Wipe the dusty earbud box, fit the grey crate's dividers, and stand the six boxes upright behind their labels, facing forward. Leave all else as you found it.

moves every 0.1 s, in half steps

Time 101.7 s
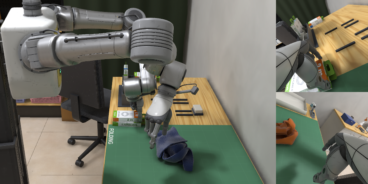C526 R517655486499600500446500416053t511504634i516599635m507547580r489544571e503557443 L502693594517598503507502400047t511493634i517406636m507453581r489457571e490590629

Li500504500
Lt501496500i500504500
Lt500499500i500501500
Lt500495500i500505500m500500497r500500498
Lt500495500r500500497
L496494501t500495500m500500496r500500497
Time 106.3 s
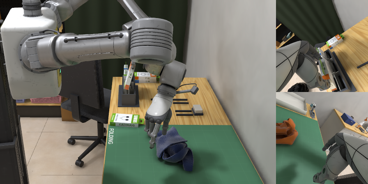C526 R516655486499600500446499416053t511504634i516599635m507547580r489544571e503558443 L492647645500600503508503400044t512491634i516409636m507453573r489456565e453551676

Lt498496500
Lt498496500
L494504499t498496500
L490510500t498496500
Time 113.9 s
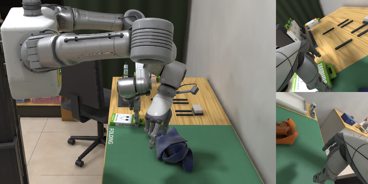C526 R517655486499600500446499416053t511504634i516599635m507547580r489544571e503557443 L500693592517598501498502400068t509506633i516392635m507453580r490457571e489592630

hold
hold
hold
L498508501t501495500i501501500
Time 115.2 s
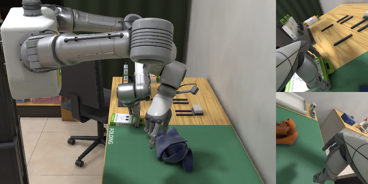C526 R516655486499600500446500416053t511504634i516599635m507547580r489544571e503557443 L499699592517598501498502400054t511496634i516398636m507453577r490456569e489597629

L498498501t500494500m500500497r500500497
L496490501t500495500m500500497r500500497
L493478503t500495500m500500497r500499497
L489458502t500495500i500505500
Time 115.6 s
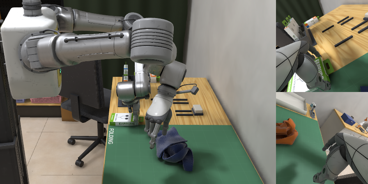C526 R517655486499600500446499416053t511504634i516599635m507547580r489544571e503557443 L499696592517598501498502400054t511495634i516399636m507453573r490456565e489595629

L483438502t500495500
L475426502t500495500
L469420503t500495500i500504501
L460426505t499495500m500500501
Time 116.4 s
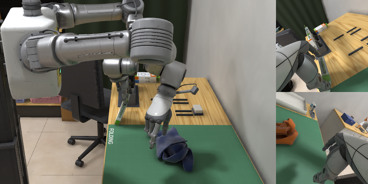C526 R516655486499600500446499416053t511504634i516599635m507547580r489544571e503557443 L485669594518598501498502400054t511496634i516398636m507453573r489455565e488578635

L484458517e493448504
L501446531e483422519
L515432543t499495500e469416542
L526422555500498500500t499495500e454420563
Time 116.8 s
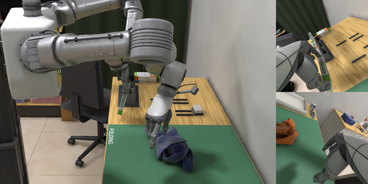C526 R517655486499600500446500416053t511504634i516599635m507547580r489544571e503558443 L486657601518598501498502400054t511495634i516398636m507453574r489455565e485563639

L532416563t499496500e443422575
L534412566500498500500t499496500e435426575
L534412566t499496500e430434570
L535418568500498500500t499495500e427446565
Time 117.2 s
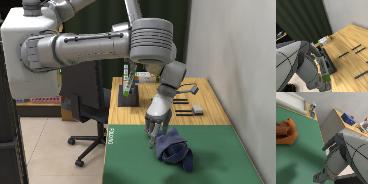C526 R516655486499600500446499416053t511504634i516599635m507547580r489544571e503558443 L494638615517598501499501400054t511496634i516399636m507453574r489455565e471547655

L539428571t499495500e430458560
L541450578502498500500t499495500e440476554
L545470587502496499500t499496500e447492549
L548492594t499496500e456508545
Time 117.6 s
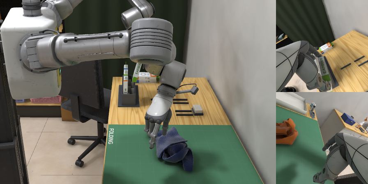C526 R516655486499600500446500416053t511504634i516599635m507547580r489544571e503558443 L504629632517599501501501400054t511496634i516399636m507453574r489455565e457540667

L551506596500498498500t499495500e466518539
L549520598500496498500t499495500e475528537
L545528597500496498500t499495500e482538533
L538538591500496498500t499496500
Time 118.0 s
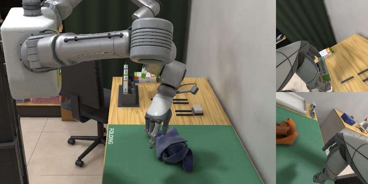C526 R516655486500600500446499416053t511504634i516599635m507547580r489544571e503557443 L514634653517599501503501400054t511495634i516398636m507453574r489455565e449545676

L528546583502494499500t499496500
L505550565502494499500t499496500
L483550545500494498500t499495500
L457538527t499495500
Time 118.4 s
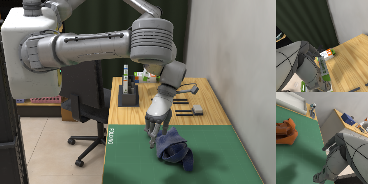C526 R517655486499600500446499416053t511504634i516599635m507547580r489544571e503558443 L514644666517599502508501400054t511496634i516399636m507453574r489455565e447552681

L438524512500496498500t499495500
L432510502t499496500
L437502497t499496500
L453498497t499495500i501504500
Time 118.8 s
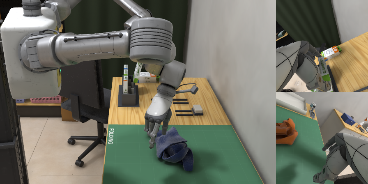C526 R516655486500600500446499416053t511504634i516599635m507547580r489544571e503558443 L501646667518598503509501400054t511496634i516399636m507453574r489455565e439553686

L472500497t499495500
L486500499t499495500
Lt499496501i500504501
Lt499496501
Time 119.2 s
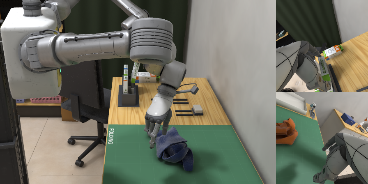C526 R517655486499600500446499416053t511504634i516599635m507547580r489544571e503558443 L499647667517598503509501400054t511496634i517398636m507453574r489455565e437553687

Lt499496500
Lt499495500
Lt499495500
L499498498t499496500
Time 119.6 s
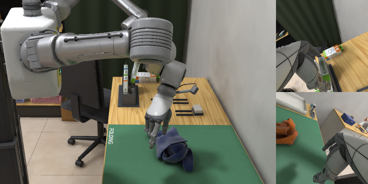C526 R516655486500600500446499416053t511504634i516599635m507547580r489544571e503558443 L499646667517598503509501400054t511495634i517398636m507453574r489455565e437553687

Lt499496500
Lt499496500
Lt499495500
Lt499495500
Lt499495500
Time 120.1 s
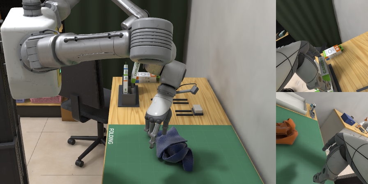C526 R516655486500600500446499416053t511504634i516599635m507547580r489544571e503558443 L499646667517598503509501400053t511495634i517398636m507453574r489455565e437553687

L497504497t499496500
L491516494498498500500t499496500
L487524493t499496500
L487520495t499496500
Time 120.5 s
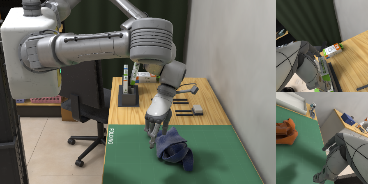C526 R516655486500600500446499416053t511504634i516599635m507547580r489544571e503558443 L497650666517598502510500400054t511496634i517398636m507453574r489455565e438554687

L486514497t499495500
L486510499t499495500
L492508498
L502506499
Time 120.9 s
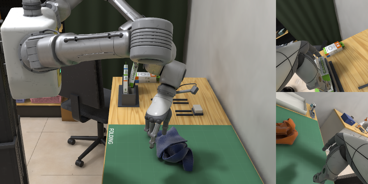C526 R516655486500600500446499416053t511504634i516599635m507547580r489544571e503558443 L495653665517598502510500400053t511495634i517398636m507453574r489455565e438556687

L511506498
L515504499e519500490
L512506501
L504512499
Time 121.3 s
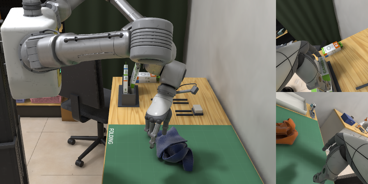C526 R517655486499600500446499416053t511504634i516599635m507547580r489544571e503558443 L499654666517598502510500400053t511495634i517398636m507453574r489455565e441556686

L496516499
hold
hold
hold
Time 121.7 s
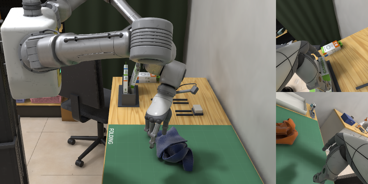C526 R516655486500600500446499416053t511504634i516599635m507547580r489544571e503558443 L498657666517598502510500400053t511495634i517398636m507453574r489455565e442557686

L492500498
L484504498
L476508498501500504500
L472510497501498506500
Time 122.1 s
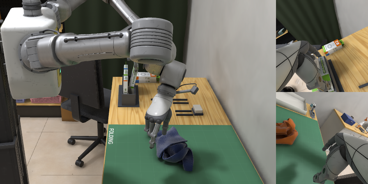C526 R516655486500600500446499416053t511504634i516599635m507547580r489544571e503558443 L495658665516599502510501401053t511495634i517398636m507453574r489455565e441558686

L472516497500498508500
L476520498500500508500
L484524498500500510500
L490526500500500510500
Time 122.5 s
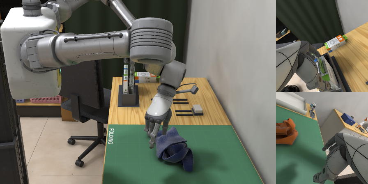C526 R516655486500600500446499416053t511504634i516599635m507547580r489544571e503558443 L491663665509600502511501401053t511495634i517398636m507453574r489455565e442560686

L492526498500500508500
L496522499499500506500
L496516499
L496512499
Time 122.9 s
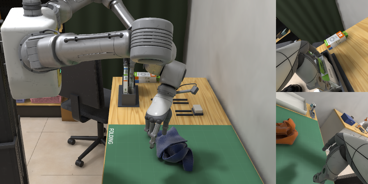C526 R516655486499600500446499416053t511504634i516599635m507547580r489544571e503558443 L490668665505600502510501401053t511495634i517398636m507453574r489455565e445563686

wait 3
Lt500497500i499503500
Lt500499500i500501500
Lt500501500i500499500
hold
Lt500501500i500499500
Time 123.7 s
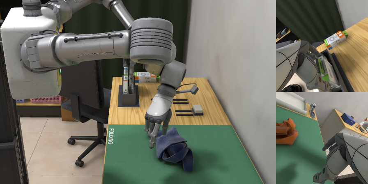C526 R516655486499600500446499416053t511504634i516599635m507547580r489544571e503558443 L490668665505600502510501401056t511497634i517397636m507453574r489455565e445563686

Lt500501500i500499500
Lt500502500i501498500
hold
Li500501500m500500501r500500501
Lt499503500m500500503r500501503
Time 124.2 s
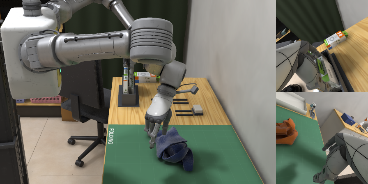C526 R516655486499600500446499416053t511504634i516599635m507547580r489544571e503558443 L490668665505600502510501401058t511499634i517396636m507453574r489455566e445563686

Lm500500505r500501504
Lr500501504
Li499500500m500500503
L498494500t500498500i499502500m500500502r500500502
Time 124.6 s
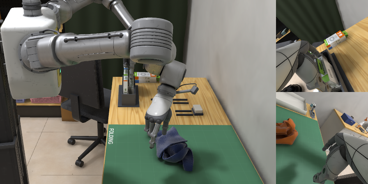C526 R516655486500600500446499416053t511504634i516599635m507547580r489544571e503558443 L490668665505600502510501401061t510502634i517397636m507453579r490457570e445563686

L498480500t500496501i500503501
L500462502t500487501i500512501m500500498r500500499
L507448514t500499500i500499500m499500500r499500500
L519442531500502498500t500493500i500506500m500500499r500500499
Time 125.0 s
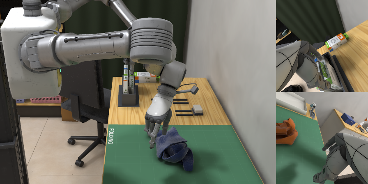C526 R516655486499600500446499416053t511504634i516599635m507547580r489544571e503558443 L491661666505600502511501401049t511494635i516404637m507453579r489457571e442560687

L534458557501502496500t499505499i500495499m500500502r500500501e474476506
L548482577501502494500m500500501
L555512589501502494500
L556538591501500494500
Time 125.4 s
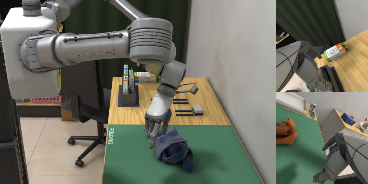C526 R516655486500600500446500416053t511504634i516599635m507547580r489544571e503558443 L501657681508600502509501400055t511498634i516400636m507453580r489457571e437558688

L555554591502500492500
L553562587502502492500
L550564584502502492500
L552566584502502492500
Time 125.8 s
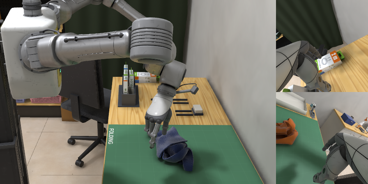C526 R516655486500600500446499416053t511504634i516599635m507547580r489544571e503558443 L513670701512599502509501400056t511498634i516399636m507453580r489457571e441567688

L552566584502502492500
L551566582502502492500
L540556565502502492500
L526540545
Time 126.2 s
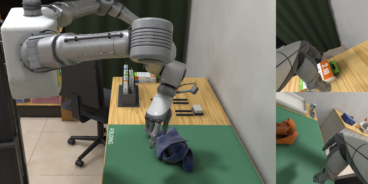C526 R517655487500600500446499416053t511504634i516599635m507547580r489544571e503558443 L524684718516599502507501400056t511498634i516399636m507453580r489457571e448581686

L513518522
hold
L499500498
hold
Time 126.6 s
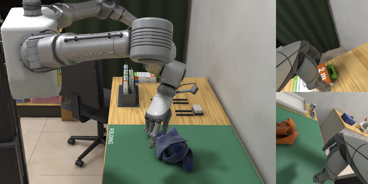C526 R516655486500600500446499416053t511504634i516599635m507547580r489544571e503557443 L526686721517599502507501400056t511498634i516399636m507453580r489457571e449584685

L499502498t500498500i500501500
L497512497t501495500i500504500
L497524497t501495500i500504500
L497532497t501495500i500504500
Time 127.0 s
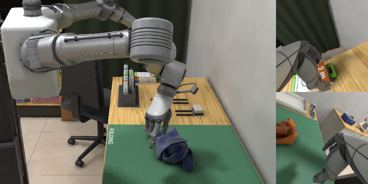C526 R516655486500600500446499416053t511504634i516599635m507547580r489544571e503558443 L526689721517599502507501400050t511494634i516403636m507453580r489457571e450586685

L499530498t501495500i500504500
L499516498t501495500i500504500
Lt501495500i500505500
Lt500500501i500500499
